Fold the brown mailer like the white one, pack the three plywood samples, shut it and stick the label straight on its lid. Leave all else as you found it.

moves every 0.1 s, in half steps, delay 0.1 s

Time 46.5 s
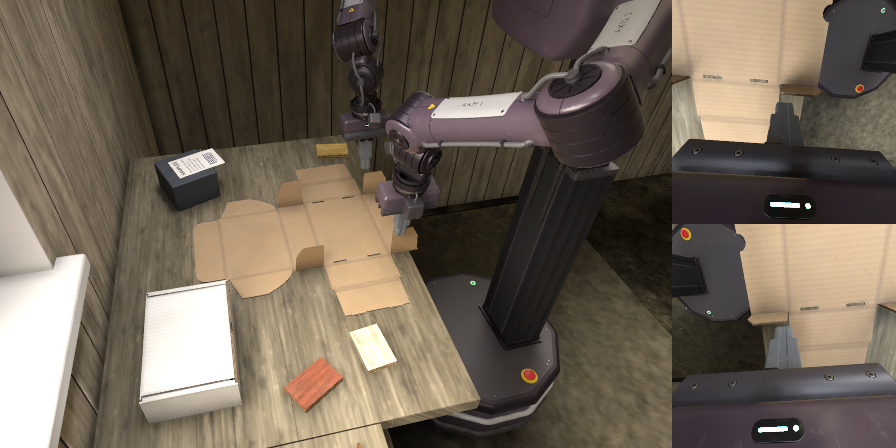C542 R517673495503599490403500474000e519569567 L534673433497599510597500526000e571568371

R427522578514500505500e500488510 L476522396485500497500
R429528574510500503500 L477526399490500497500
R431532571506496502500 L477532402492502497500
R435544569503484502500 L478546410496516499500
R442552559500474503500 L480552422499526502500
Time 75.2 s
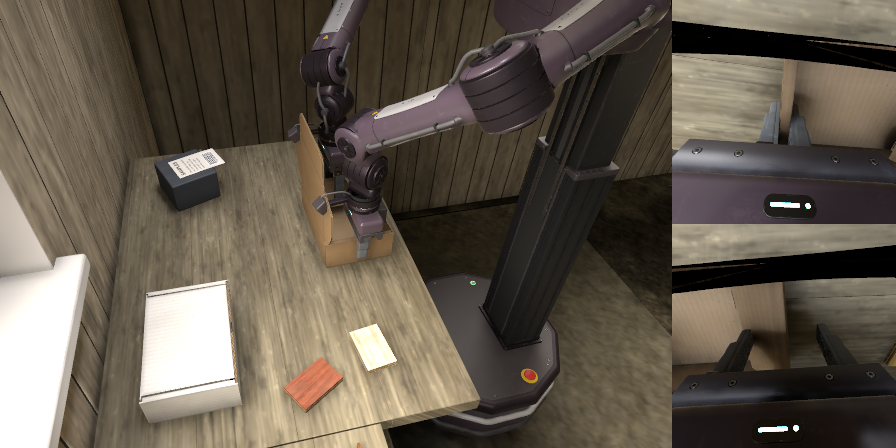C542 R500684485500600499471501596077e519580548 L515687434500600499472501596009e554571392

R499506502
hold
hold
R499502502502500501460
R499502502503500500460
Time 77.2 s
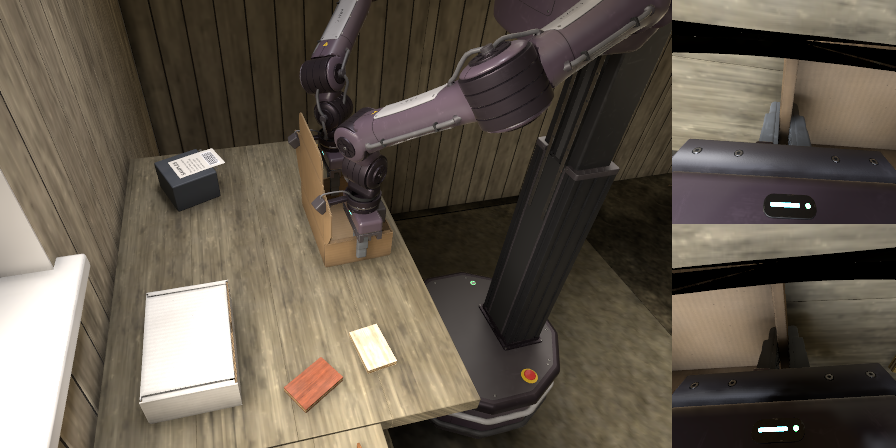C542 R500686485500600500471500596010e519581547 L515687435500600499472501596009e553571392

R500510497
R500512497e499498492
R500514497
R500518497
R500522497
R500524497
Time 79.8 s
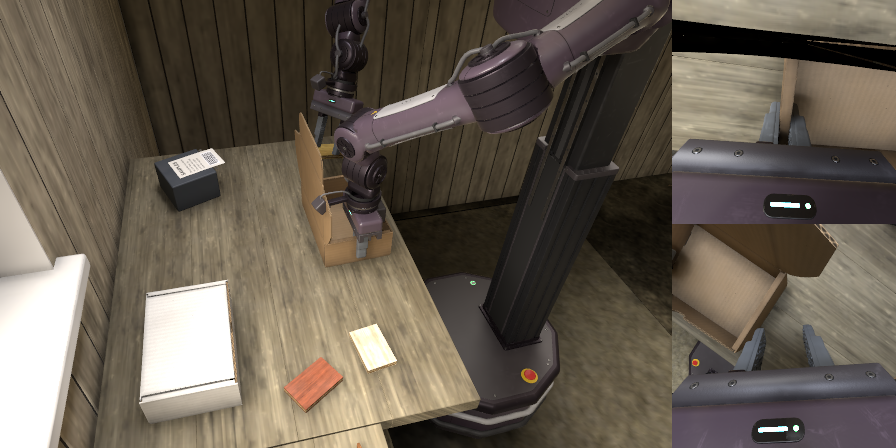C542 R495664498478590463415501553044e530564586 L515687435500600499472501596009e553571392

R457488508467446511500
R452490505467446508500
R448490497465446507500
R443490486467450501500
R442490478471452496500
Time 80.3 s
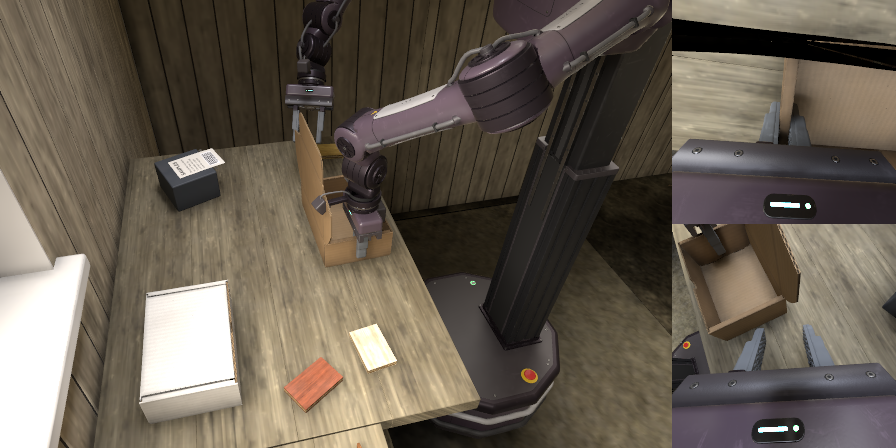C542 R483661500497571430400500504044e531563587 L515687435500600499472501596009e554571392

R444490465474460496500
R448492452481470496500
R467494447490482497500
R488496445
R503500462
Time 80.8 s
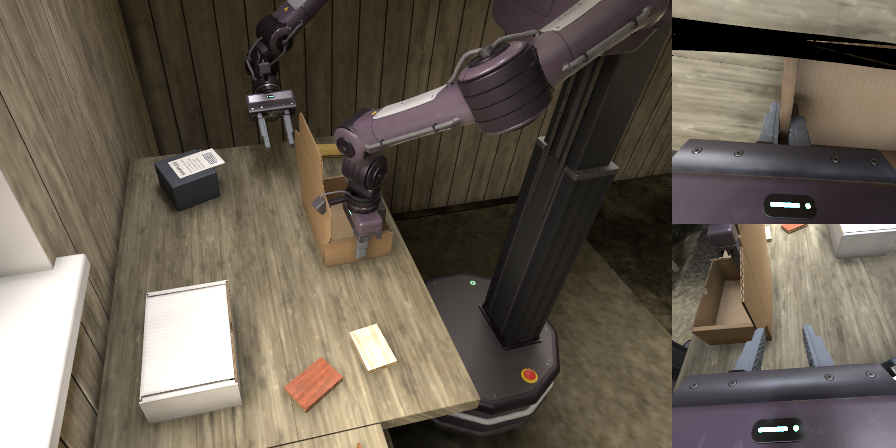C542 R469659490524555420404500471044e518570561 L515687435500600499472501596009e554571392

R502500484
hold
hold
hold
hold
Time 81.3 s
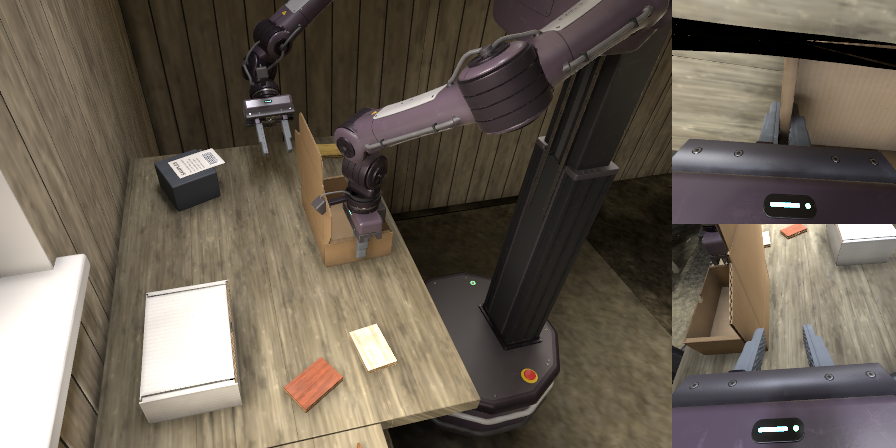C542 R469659485524555420404500471044e517571559 L515687435500600499472501596009e554571392

R501502498
R499502494
hold
R500500497
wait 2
R515500506499500502500
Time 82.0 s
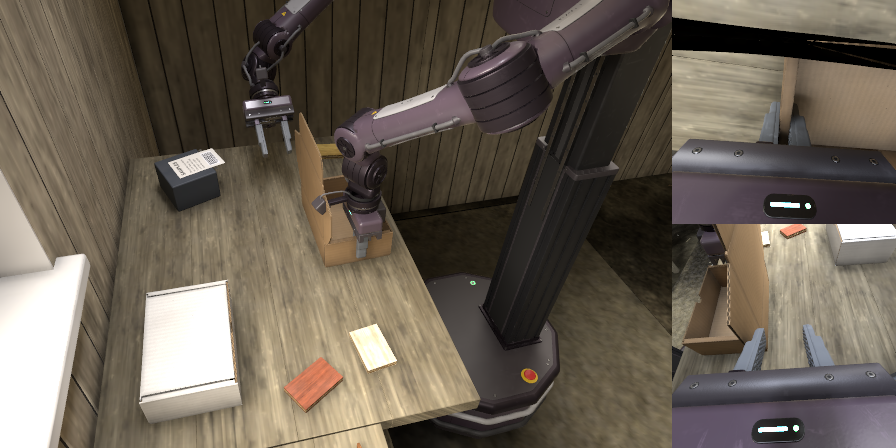C542 R469659485524555420404500471044e517571558 L515687435500600499472501596009e554571392

R531498512
R541498512
R542498503
R543500492500500500500
R542498479e509494519
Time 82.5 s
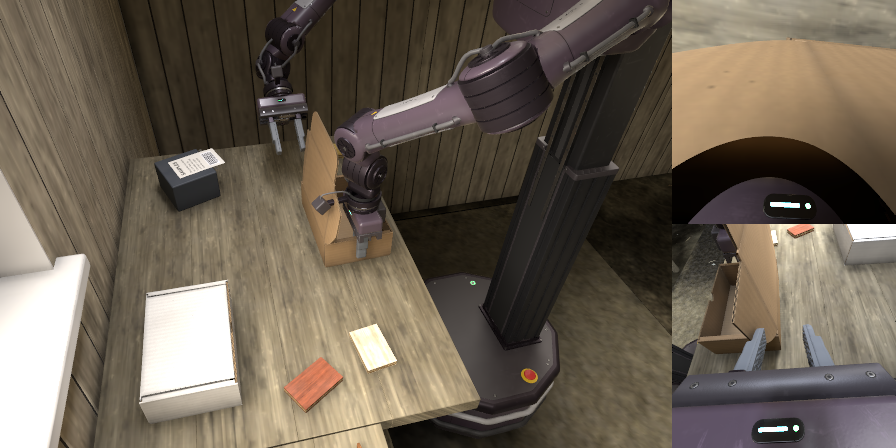C542 R477659487523555420404499472044e520570567 L515687435500600499472501596009e554571392

R537500465e502498504 L506524499500500500500
R527500456e499504492
R517500456e498508486
R510500458e496508485
R508500461e496510482
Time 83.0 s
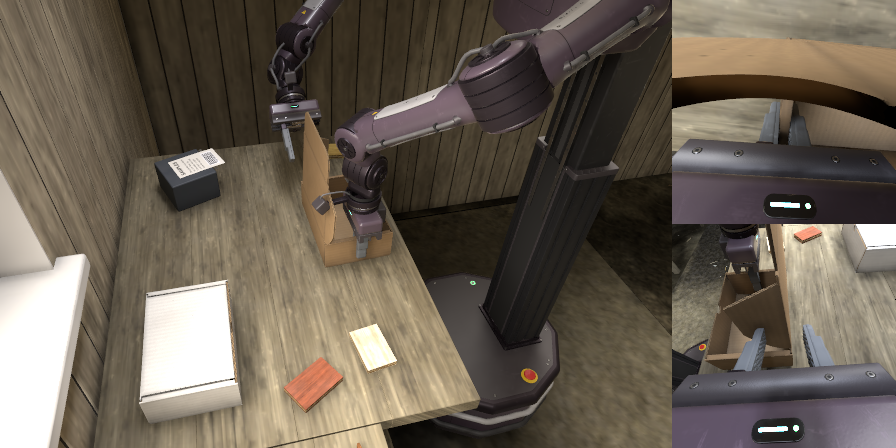C542 R484659479523555420404499472044e521569569 L515687435500600500472500596009e554571392

R503498465e494506481
R499498467
R497500466
R496500478
L506524499
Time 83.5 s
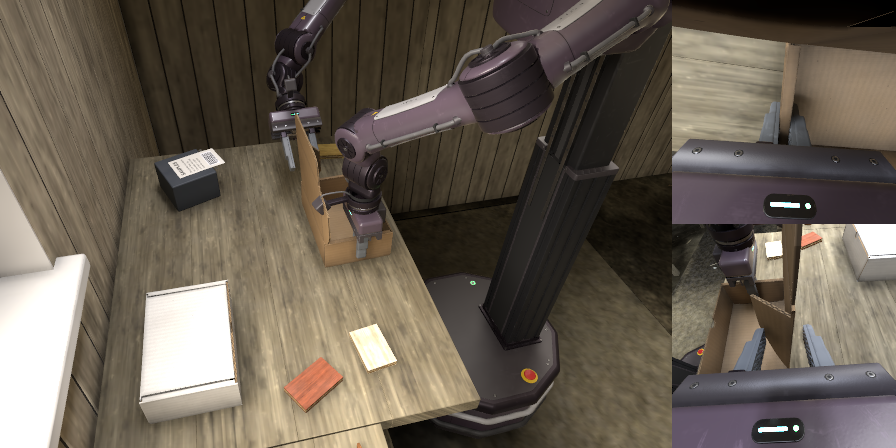C542 R485659471524555420404499471044e519571565 L515687435500600499472500596009e554571392

hold
hold
R501500496500502500464
hold
R501500496500500500500
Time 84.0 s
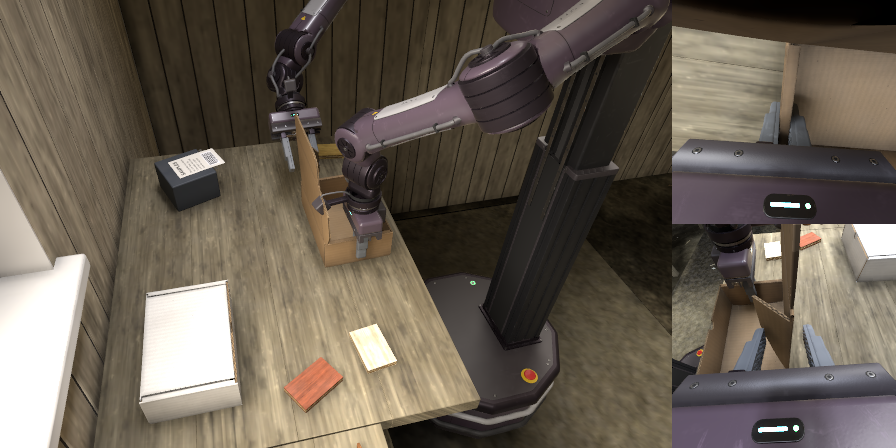C542 R485659471523555419404499472044e519571564 L515687435500600499472500596009e554571392

R500500497
hold
hold
hold
hold
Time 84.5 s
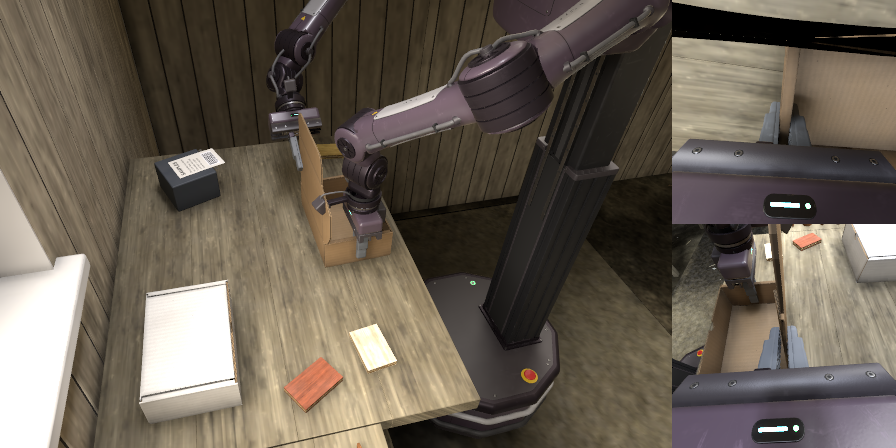C542 R485659471524554420404499471008e519571564 L515687435500600499472501596009e554571392

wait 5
R500502497
hold
hold
hold
hold
R501500496500502500536
hold
hold
hold
hold
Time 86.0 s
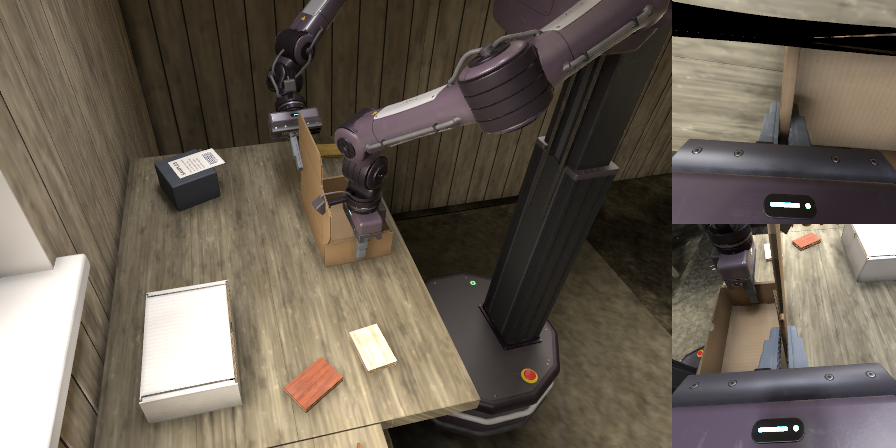C542 R485659471523554419404500472008e519571564 L515687435500600499472501596009e554571392

hold
hold
hold
R501502498
hold
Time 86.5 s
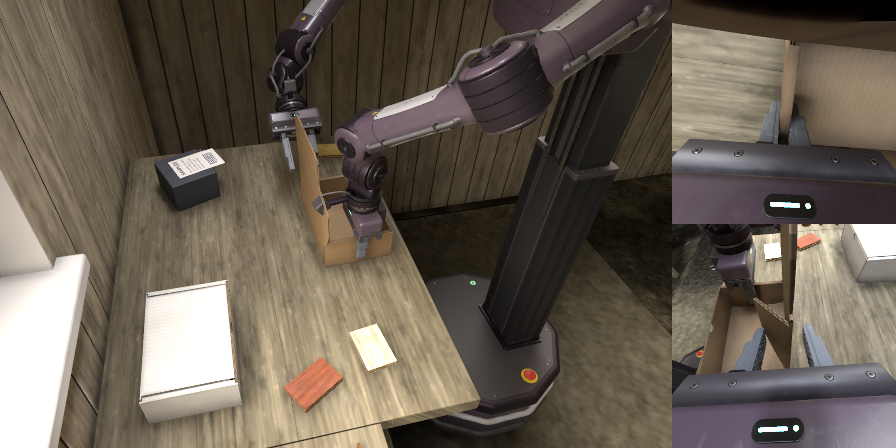C542 R485659470523554419404499472044e519571564 L515687435500600499472501596009e554571392

R498500513
R495500538
R491500563
R490500582
R501502580507510500500
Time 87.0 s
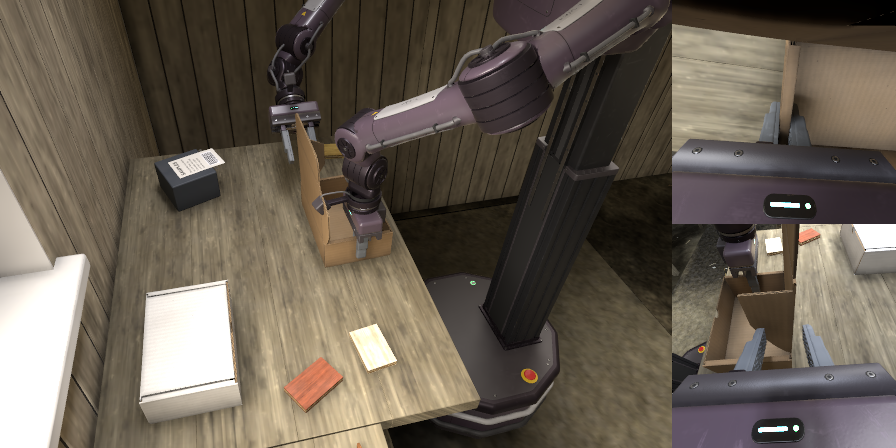C542 R484659481523554419404499472044e521570569 L515687435500600499472501596009e554571392

R523506564522532501500
R539508545532546501500e549470585
R544506532536552501500e544474566
R541506522536556499500e536478549
R537506517536558499500e527488532
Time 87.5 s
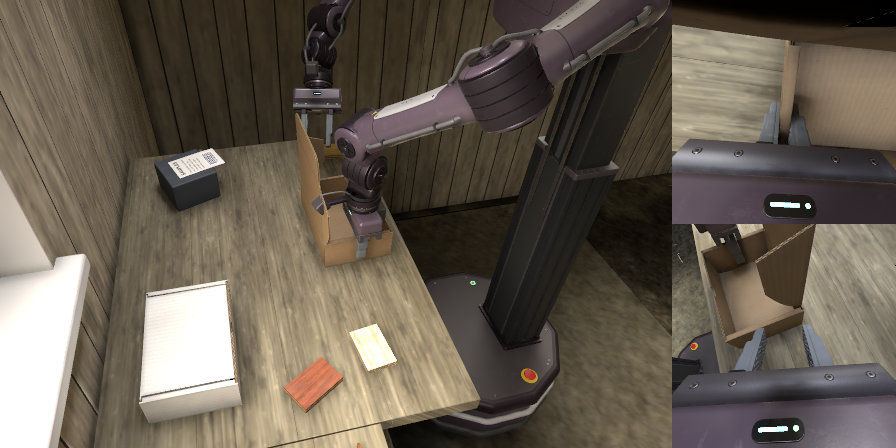C542 R492660495495573432400501508044e531563588 L515687435500600499472501596009e554571392

R535506513535556496500
R538510505534556487500
R539512494533556482500
R538514485532556479500
R534514480529556477500
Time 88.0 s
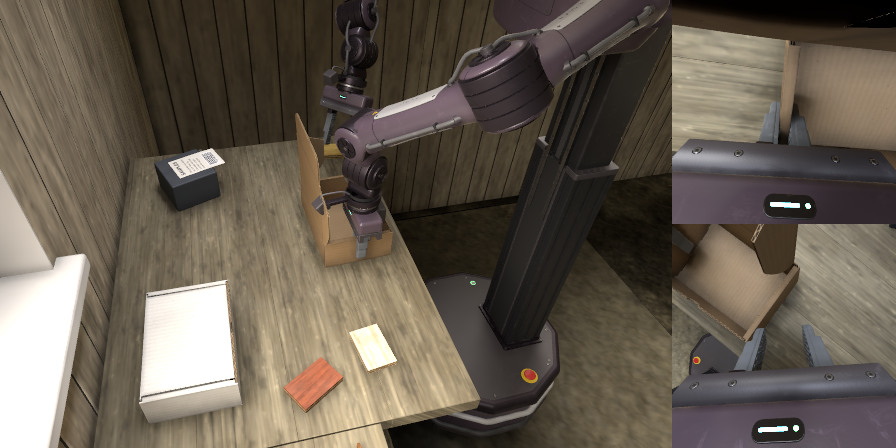C542 R502663497477591467419501559044e532564588 L515687435500600499472501596009e554571392

R528514476526556474500e446528404
R521518471523556472500e452528396
R516520467519556470500e463530397
R515536469516550472500
R510556475511536478500
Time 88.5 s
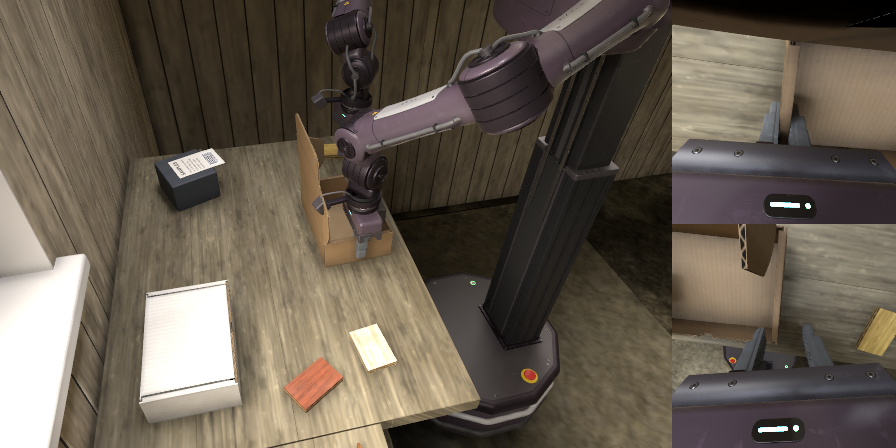C542 R508668490492600496459501591044e519572564 L515687435500600499472501596009e554571392

R506574485505520486500
R502584494501508496500
R500568500500502500500
R500530500
hold
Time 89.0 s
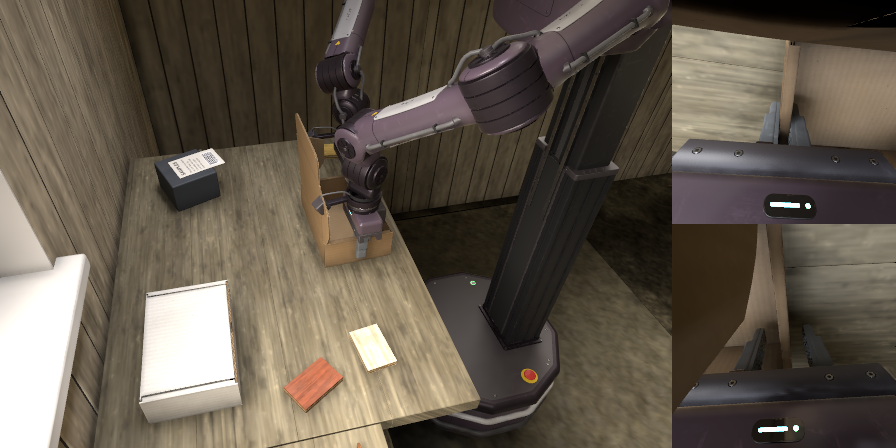C542 R510686487500600500472500596044e521582552 L515687435500600499472501596009e554571392

R500500500
hold
R500500500500500500464 L504516498501500498535
L501506498
L501500498
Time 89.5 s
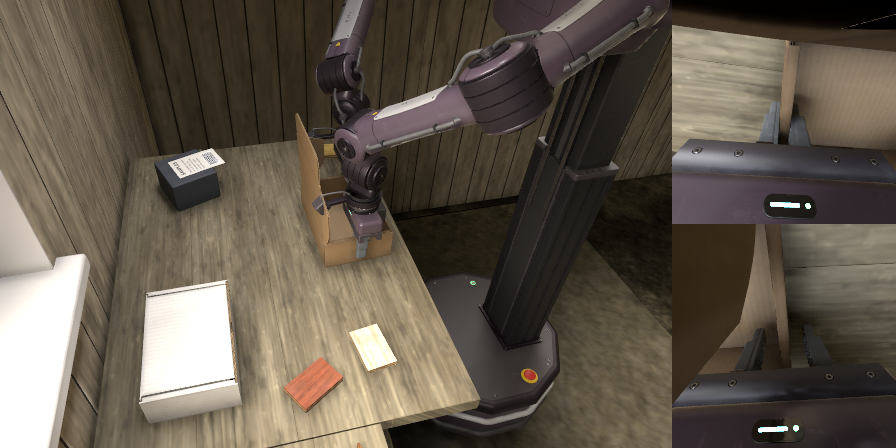C542 R509686488500600500472500596044e521582552 L515687435500600500472500596009e554571392

L501498498
L503488502
R504498501 L505476504
R504498501500500500497 L504452501499502502500
L503420492500504503500e502448470
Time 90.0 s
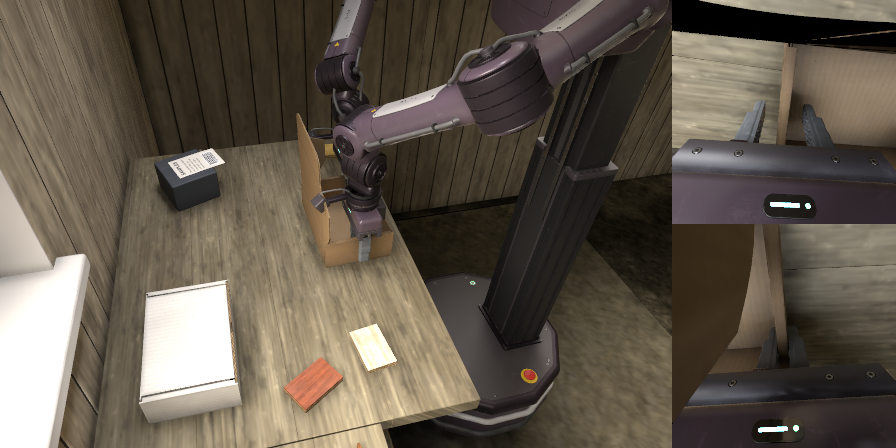C542 R509686487500600500472500596009e521582552 L515684434500600500472500596044e554570390

R501500498500500500497 L504416481500516510500e517444453
L509440470498536523500e536454440
R503504500 L513464465498548533500e551460433
R503510500 L513476465501552536500
R503514502 L509482467503554534500
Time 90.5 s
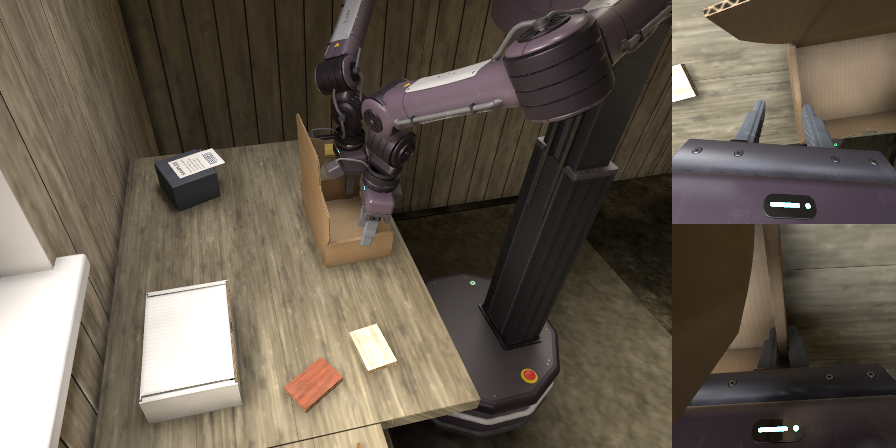C542 R509686487500600500472500596009e521582552 L516667428481598502501498600044e561557376

L506484467505556534500
L499486467509556531500e599500441
L489488467515556531500e601514452
L482488467518554530500
L473488466521554530500
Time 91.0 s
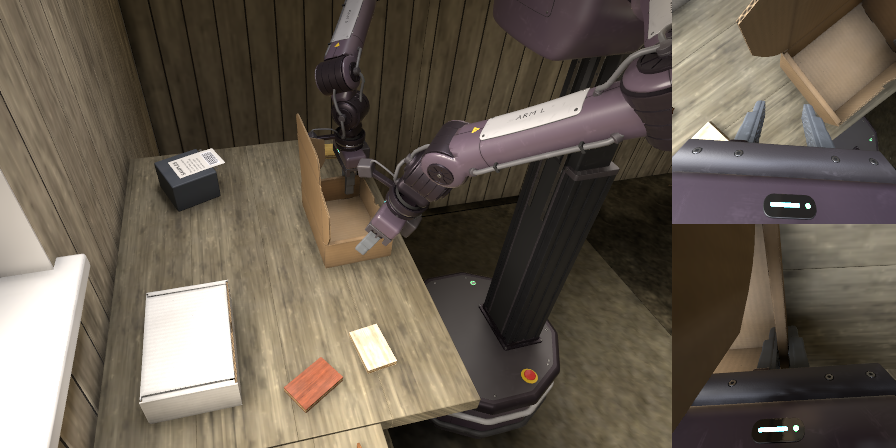C542 R509686487500600500472500596009e521582552 L516664418459587527551497586044e586555360

R503514502 L465488470524554528500
L460488473527556524500
L450488481528554520500
L438488490530552517500
L431488500528544513500
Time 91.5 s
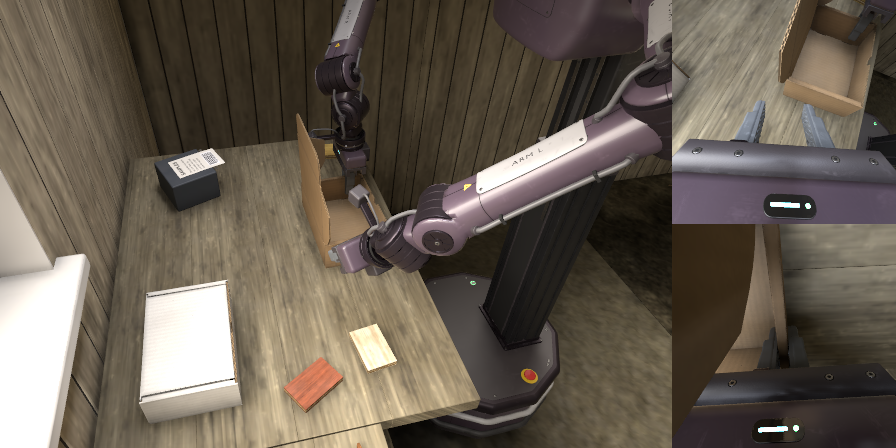C542 R509686487500600501472499596009e521582552 L504661411465566566587496549044e586558360

L428490507519532508500
L438494517512520504500
L457496533506510502500
L479500536
L492500521
